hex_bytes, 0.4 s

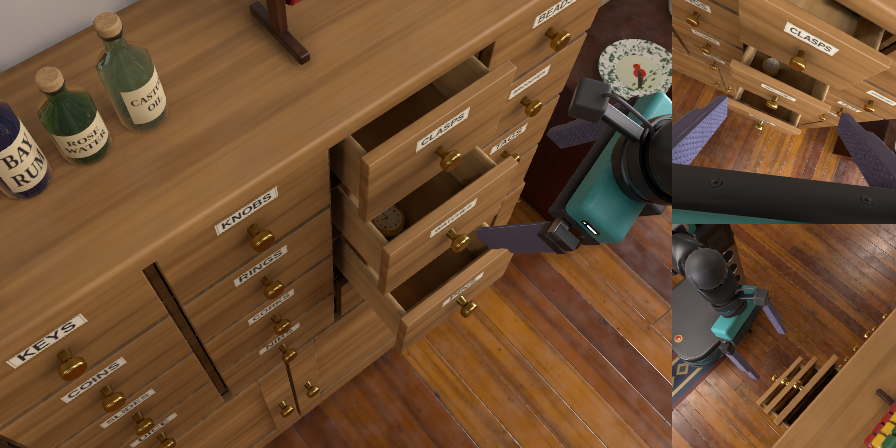R 193 624 370, -31 86 40, 60 -15 79, 128. Camera 1785, -1 89 46, 100 1 0

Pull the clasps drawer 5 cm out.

7E77F87668177AC80300F
